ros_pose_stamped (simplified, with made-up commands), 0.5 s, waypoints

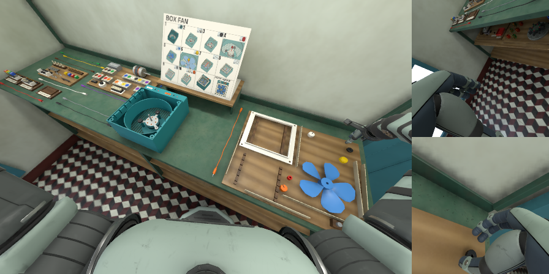R 509 -627 92, 1 1 -100, 64 -77 0, 32, tips 13 17 105, 20 62 105, 5 62 105, -8 34 56. L 141 588 170, 0 0 -100, -63 -78 0, 81, tips 13 10 103, 18 -89 104, 3 -89 105, -11 -90 102. Base. Head 4 57. Camera 122 5 639, 54 4 -84, 7 -100 0
right_pose: {position: {x: 0.5086, y: -0.6273, z: 0.0917}, orientation: {x: -0.940, y: -0.342, z: -0.004, w: 0.002}}
right_gripper: {position: 0.0324}
right_thumb: {thumb_x: 0.0127, thumb_y: 0.0168, thumb_z: 0.1045}
right_index: {index_x: 0.0197, index_y: 0.0619, index_z: 0.1052}
right_middle: {middle_x: 0.0054, middle_y: 0.0617, middle_z: 0.1054}
right_ring: {ring_x: -0.0081, ring_y: 0.0340, ring_z: 0.0558}
left_pose: {position: {x: 0.1406, y: 0.5878, z: 0.1695}, orientation: {x: 0.943, y: -0.333, z: 0.001, w: 0.001}}
left_gripper: {position: 0.0806}
left_thumb: {thumb_x: 0.0126, thumb_y: 0.0103, thumb_z: 0.1033}
left_index: {index_x: 0.0177, index_y: -0.0890, index_z: 0.1043}
left_middle: {middle_x: 0.0034, middle_y: -0.0895, middle_z: 0.1053}
left_ring: {ring_x: -0.0106, ring_y: -0.0901, ring_z: 0.1021}
base: {forward: 0.0000, left: 0.0000, turn_left: 0.000}
head: {pan: 0.074, tilt: 0.999}

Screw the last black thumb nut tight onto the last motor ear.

right_pose: {position: {x: 0.5128, y: -0.6858, z: 0.0616}, orientation: {x: -0.938, y: -0.346, z: -0.003, w: -0.001}}
right_gripper: {position: 0.0322}
right_thumb: {thumb_x: 0.0127, thumb_y: 0.0166, thumb_z: 0.1043}
right_index: {index_x: 0.0201, index_y: 0.0613, index_z: 0.1055}
right_middle: {middle_x: 0.0054, middle_y: 0.0621, middle_z: 0.1055}
right_ring: {ring_x: -0.0081, ring_y: 0.0340, ring_z: 0.0561}
left_pose: {position: {x: 0.1409, y: 0.5872, z: 0.1698}, orientation: {x: 0.943, y: -0.333, z: 0.001, w: 0.001}}
